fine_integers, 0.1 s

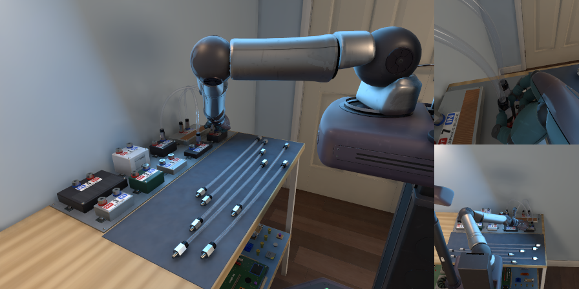R 639 -263 57, 68 -23 -70, -35 -94 -4, 6, tips 23 32 107, 18 60 108, 6 46 62, -10 43 56, -22 42 51. Base. Camera 85 650 451, 46 -79 -40, -87 -49 -3
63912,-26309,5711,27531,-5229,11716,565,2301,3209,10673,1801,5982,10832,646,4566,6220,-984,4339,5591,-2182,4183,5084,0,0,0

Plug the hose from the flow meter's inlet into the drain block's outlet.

64119,-26141,5207,27560,-5206,11743,0,2403,5644,9029,2411,3620,9177,648,4564,6229,-993,4345,5585,-2167,4246,5004,1,0,-2
